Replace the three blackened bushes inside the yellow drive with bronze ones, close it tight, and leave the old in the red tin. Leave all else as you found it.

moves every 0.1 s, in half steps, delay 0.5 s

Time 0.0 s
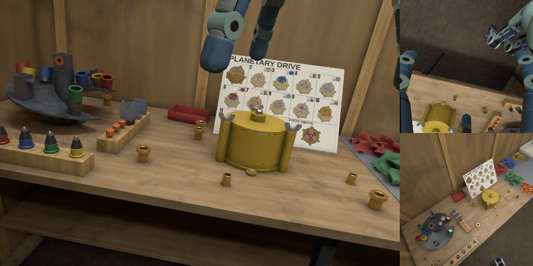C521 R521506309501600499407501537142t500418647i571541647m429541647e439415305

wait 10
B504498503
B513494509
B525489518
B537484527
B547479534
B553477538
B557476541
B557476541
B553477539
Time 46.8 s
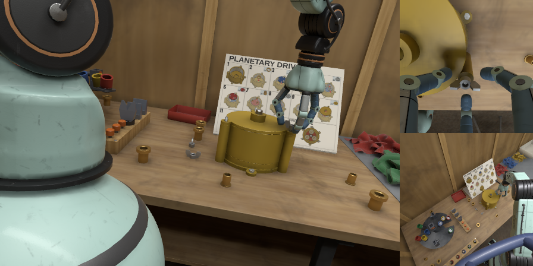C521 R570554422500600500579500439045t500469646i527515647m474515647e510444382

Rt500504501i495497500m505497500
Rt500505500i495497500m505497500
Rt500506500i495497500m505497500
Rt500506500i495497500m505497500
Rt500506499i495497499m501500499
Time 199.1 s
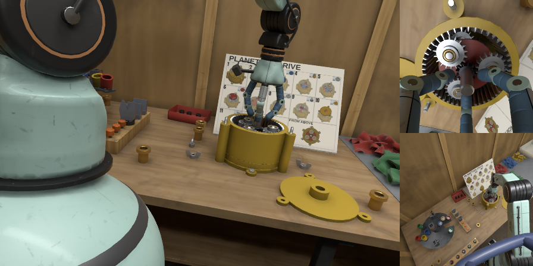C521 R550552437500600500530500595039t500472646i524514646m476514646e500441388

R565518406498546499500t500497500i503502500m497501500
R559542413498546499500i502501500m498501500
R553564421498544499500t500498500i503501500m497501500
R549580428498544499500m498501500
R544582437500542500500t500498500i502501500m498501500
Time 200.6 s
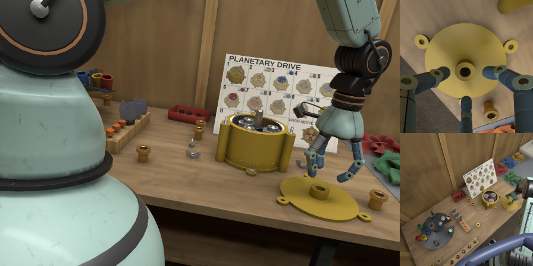C521 R582570392499600500592500539055t500465646i531518647m469518647e523449372

R500540500
R500550500t500504500i496498500m504498500
R500544500
R498530499t500504500i496498500m504498500
R498514499t500504500i496498500m504498500
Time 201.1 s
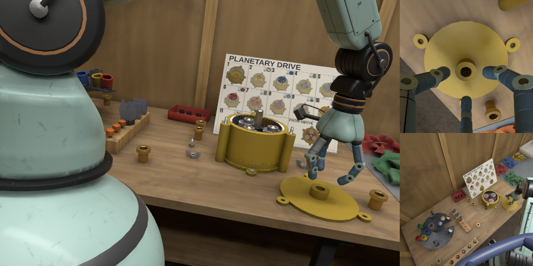C521 R582572392500600500592500538055t500465646i531518647m469518647e523449372

Rt500504500i496498500m504498500
Rt500504500i496498500m504498500
Rt500504500i496497500m504497500
Rt500499500i500499500m501499500
Rt500508497i488493495m512493495
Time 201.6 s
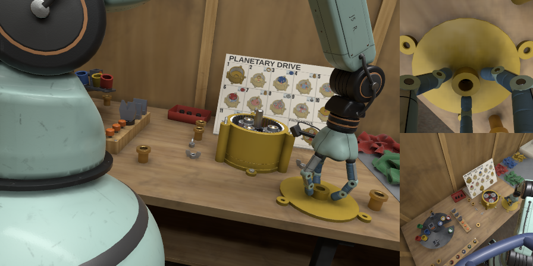C521 R582582391500600500592500538047t500468646i528516647m473516647e527456374

Rt500518492i477487487m523487487
Rt500526488i468482480m531482480
Rt500524488i469483481
Rm529482482
Rt500523489m528482482
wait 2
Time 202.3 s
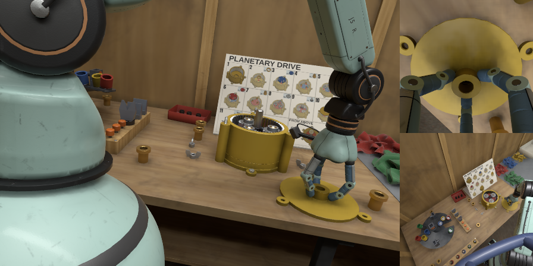C521 R582583391500600500592500538036t500474646i523513646m478513646e528456374

R502496501
hold
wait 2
R498488499
R500478500
R500460500
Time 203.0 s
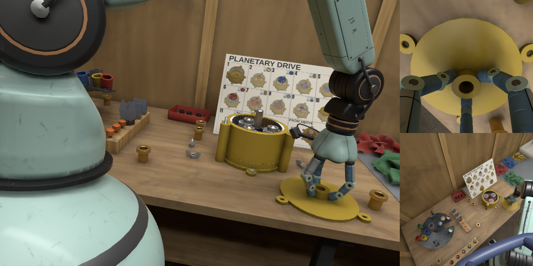C521 R582583392500600500592500539035t500475645i522513646m478512646e528456374

R500442500i472483482m530484482
R500426500
R500418500
R500418500
R499420502
R497420505
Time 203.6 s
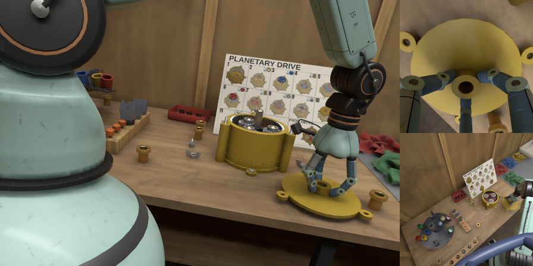C521 R582579392500600500592500538035t500475645i521513646m477512646e526453373

R493422512
R480432530
R464448551
R454464566500498500500i472482482m531485481
R448476574
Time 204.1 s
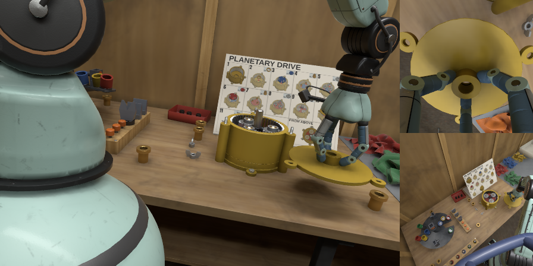C521 R582558392500600500592500538035t500475645i521513646m477512646e518442370

R444484577499498502500
R445488579
R445492579500498500500
R443494579
R446496578502498501500
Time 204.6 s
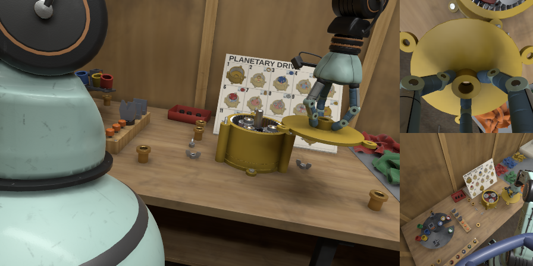C521 R575543402500600500592500539035t500475645i521513646m478512646e508435371

R448496572502498501500
R458498559
R468498544500498500500
R482504526
R491508513
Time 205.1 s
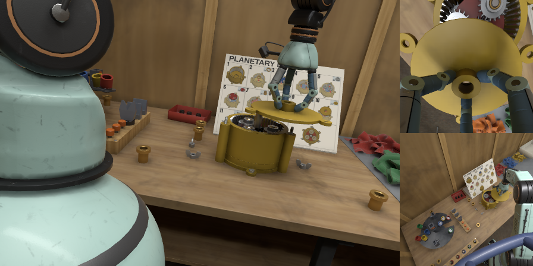C521 R560541423500600499592500540035t500475645i522513646m478513646e500435379

hold
hold
hold
hold
hold
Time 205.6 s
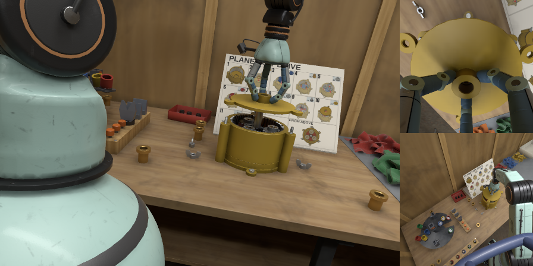C521 R550542437500600499591500541035t500475645i522513646m478513646e497437384

R499498497
hold
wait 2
R502498501500498500500
R501502503500492500500
R501506503500490500500
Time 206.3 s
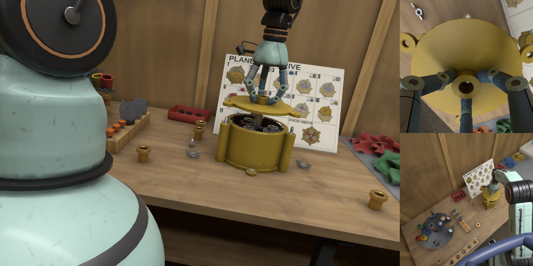C521 R550543437500600500591500542035t500475645i522513646m478513646e497437385

R500506500
R500506500
R500508500
R500508500
R500508500
R498508499
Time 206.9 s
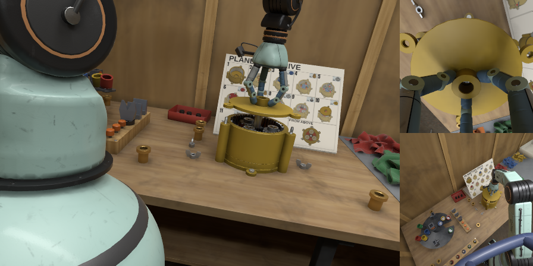C521 R550544438500600500589500546035t500475645i522513646m478513646e497438385

R498508499
R500508500
R500508500
R500506500
R498506499
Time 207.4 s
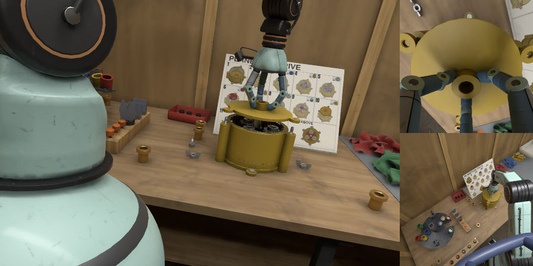C521 R550547438500600500589500546035t500475645i522513646m478513646e498439386

R498508499
R500508500
R500508500
R500508500
R500508500
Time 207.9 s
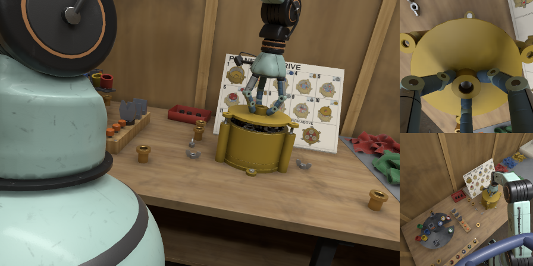C521 R550550438500600500589500546035t500475645i522513646m478513646e499440387

R500508500
R500508500
R500508500
R500504500
R500496500
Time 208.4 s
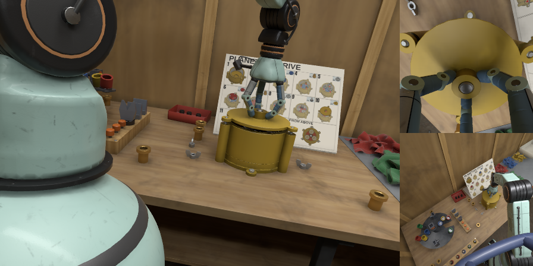C521 R550553438500600500589500546035t500475645i522513646m478513646e500441388

hold
Ri472481482
hold
hold
hold
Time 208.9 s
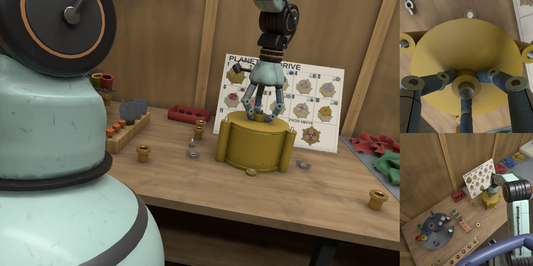C521 R550555438500600500589500546035t500475645i522513646m478513646e500442389

R500500500t500514494i482488491m520490490
Rt500502499i497498499m504498499
Rt500498500i501501500m499501500
Rt500497500i503502500m497502500
R500502500t500493500i507504500m493504500
Rt500491500i508505500m492505500
Rt500494500i506503500m494503500
Rt500498501i504502501m496503501
Rm497502501
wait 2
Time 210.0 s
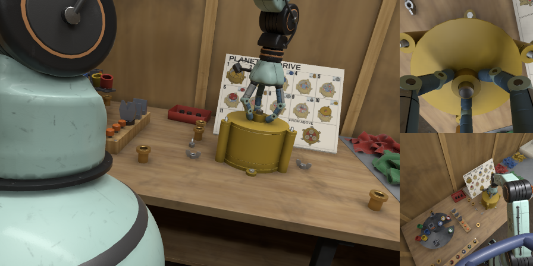C521 R550555438500600500589500546043t500470646i526515646m474515646e500442389

R500490500
R500474500t500501500i499500500m499500500
R504456500500502500500t500504499i494497499m506496499
R513448498500508500500t500508498i489494497m511494497
R532458494500526500500t500503499i497498499m503498499
R556476489500548500500t500506499i493496498m507496498
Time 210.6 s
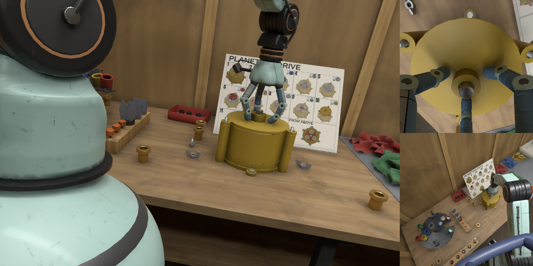C521 R550555438500600500589500546056t500464647i531518647m468519647e500442389

R583492485500568500500t500498501i503502501m498501501
R601500480500580500500i502501501
R596512480500584500500t500498502m498501502
R584526483500582500500t500499501m498501501
R566550487500582500500t500505498i494496498m507496498
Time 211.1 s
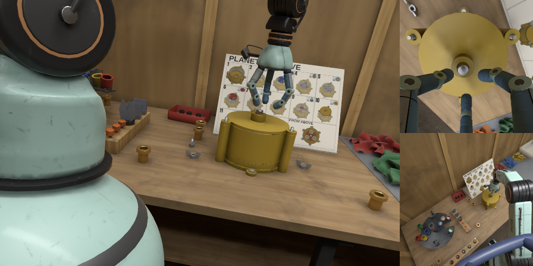C521 R555544437500600500594500534043t500470645i525514645m474515645e499439386

R553572489498584499500t500503500i498498501m503498500
R538584493498578499500t500507498i493496498m508495497
R528582494501570498500t500501501i500500501m500500501
R519572494501552498500t500504499i494497498m506497499
R512560495501534498500t500498501i502502501m497502502
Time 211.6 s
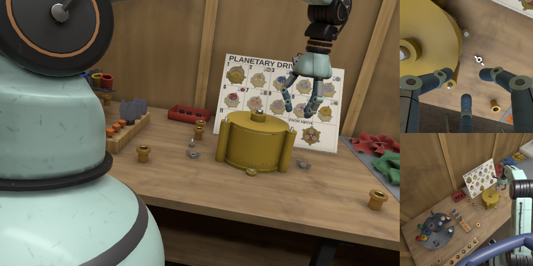C521 R578547432500600500592501460045t500469647i526515646m473515647e513449386

R505542498501518498500
R500528500
R500518500i502501501
R500506500
hold
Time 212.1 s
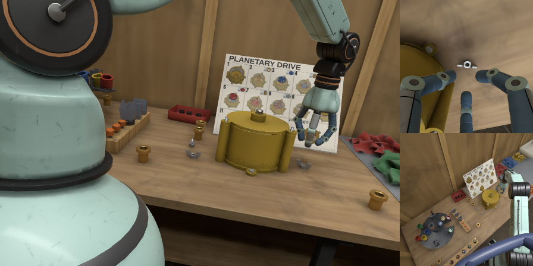C521 R587568430500600500552500414031t500475646i520512645m480511645e523464388

hold
R498510499500502500500
R496524498498506499500
R496540500498506499500
R497550501500504500500t500505500i496497500m504497500
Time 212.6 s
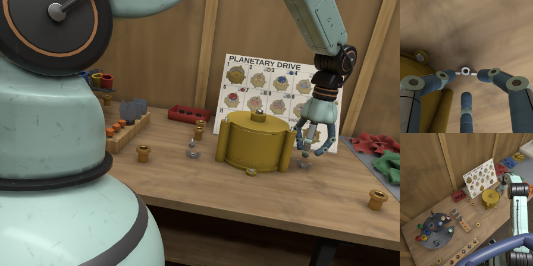C521 R588573430500600500547500412038t500473646i523514646m477513647e525468389

R498542499
R500528500t500505500i496497500m505497500
R500514500t500505500i496497500m505498500
Rt500505500i496498500m505498500
Rt500505500i496498500m505498500
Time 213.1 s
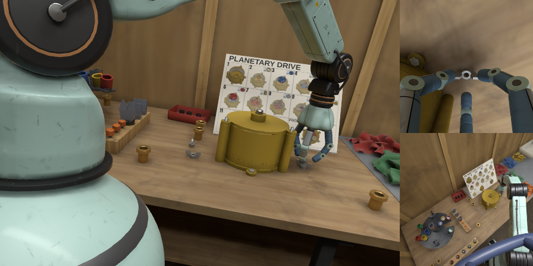C521 R587580430500600500544500410038t500473646i523514647m477513647e526470390

Rt500505500i495498500m505497500
Rt500505500i496498500m505497500
Rt500505500i496498500
Rt500499500i495497500m500500499
Ri495497500
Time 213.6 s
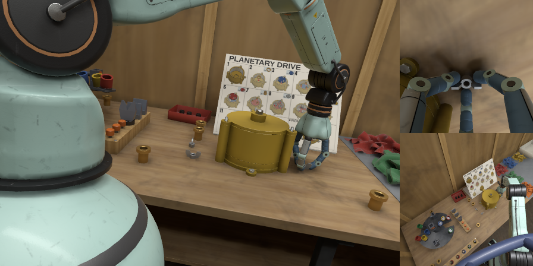C521 R587584430500600500544500410023t500482646i517510647m483510647e527474391

Rt500503499i498499499m503498499
Rt500508498i494497497m509495497
hold
Rt500506498i494497497
hold
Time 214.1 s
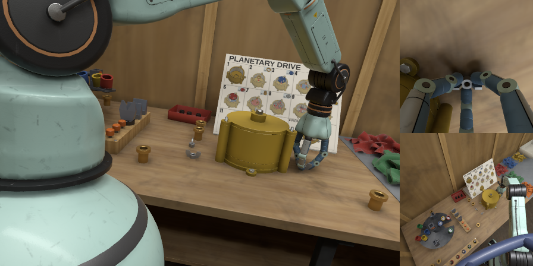C521 R587584430501600500544500410016t500485647i513508647m485509647e527474391

hold
R500494500
R500480500
R500456500
R500436500
R498426499
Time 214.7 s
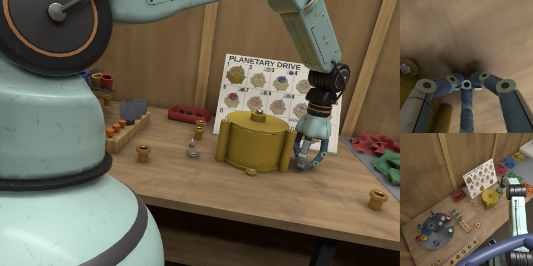C521 R587584430500600500544500410013t500487647i512507647m486509647e527474391

R495426497
R489420494499502502500
R481416492499504502500
R466420487500506500500
R451430481500506500500
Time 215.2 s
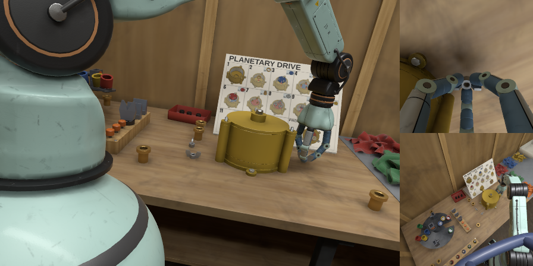C521 R587576430501600500544500410014t500487647i512507647m486509647e525469389

R442454477499506502500i494498497m508495496
R441480474499504502500
R456500481
R476510490499502502500
R492510498i495499498
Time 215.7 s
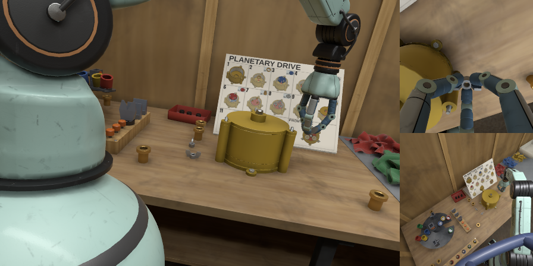C521 R582555428500600500541500409013t500487647i512507647m486509647e518454385

hold
R500500500
hold
hold
R500504500
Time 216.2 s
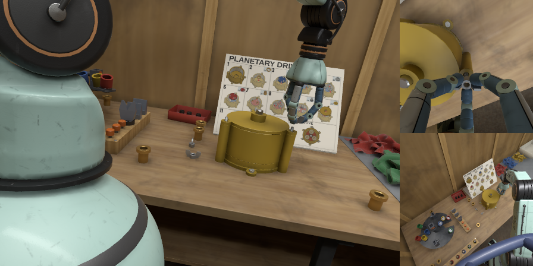C521 R570550423500600500538500408013t500487647i512507646m486509647e509442381

R501508498
R501510498
R500510500
R500510500
R500510500
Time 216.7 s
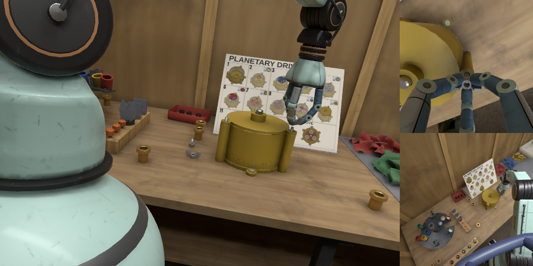C521 R570550423500600500538500408014t500487647i512508647m486509647e509443381

R500510500
R500508500
R500506500
R500500500
hold
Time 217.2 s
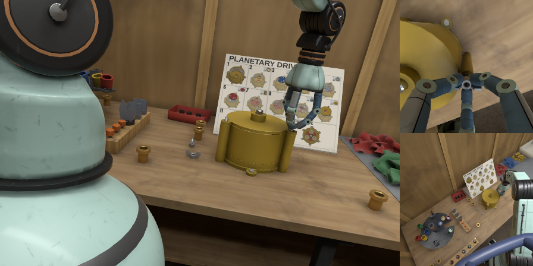C521 R570553423499600500538500408014t500487647i512508647m486509647e510444382

hold
hold
hold
hold
Rt500503499i497499499m505497498
Rt500501500i499500500m501500500
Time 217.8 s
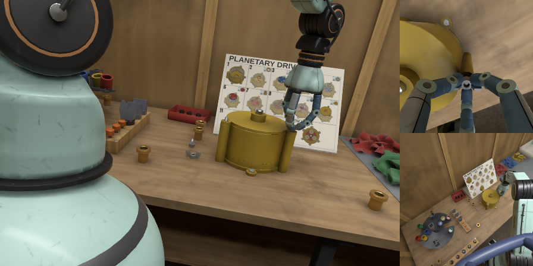C521 R570554423500600500538500408014t500486647i512508647m485509648e510444382

Rt500498500i502501500m498501500
Rt500496500i504502500m497502500
Rt500490499i508505499m492504499
Rt500480499i516509500m484508499
Rt500484499i513507500m488506499
Rt500491500m493504500
Rm499501500
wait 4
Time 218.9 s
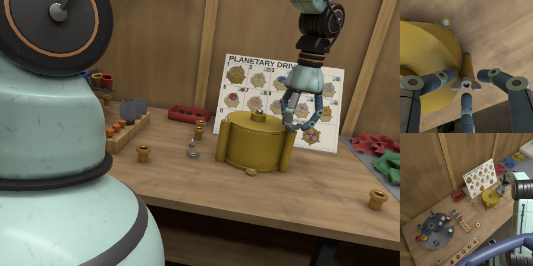C521 R570554423500600500538500408045t500469647i525515647m473516647e510444382

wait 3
R503500499
R511498497
R517496493
R519494490
R518496487
R516498486
R516500483500498500500
R520500479501496498500
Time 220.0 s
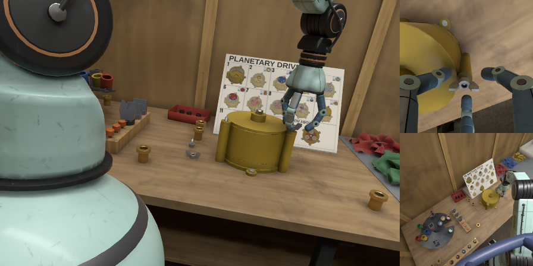C521 R571553422500600500538500408050t500467647i528517647m472517647e511444382

R520500474501494498500
R510500476500494500500
R499500477500494500500
R491500477498492499500
R486500479498492499500
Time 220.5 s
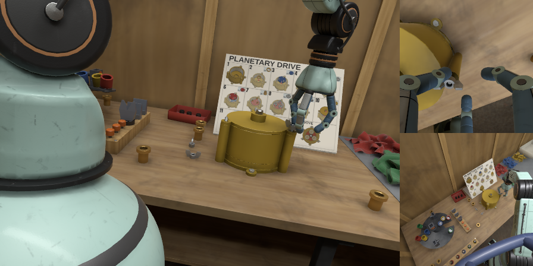C521 R576553418500600500539500408050t500467647i528517647m472517647e513445381

R475500483500494500500
R468500492500494500500t500502499
R461500509499492502500
R465502527499492502500
R482502543500492500500
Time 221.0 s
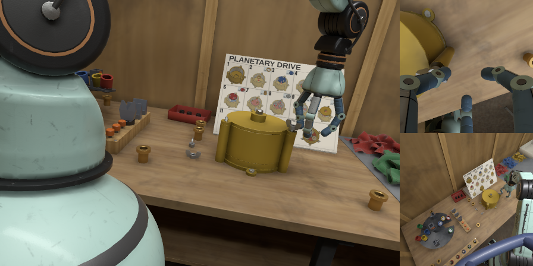C521 R577553412500600500545500411051t500466647i528517647m472517647e513443378

R503502547500492500500t500496501
R526502541500494500500t500495502
R540502523500494500500t500495502
R547502500500494500500t500496501
R541502478500492500500t500499500
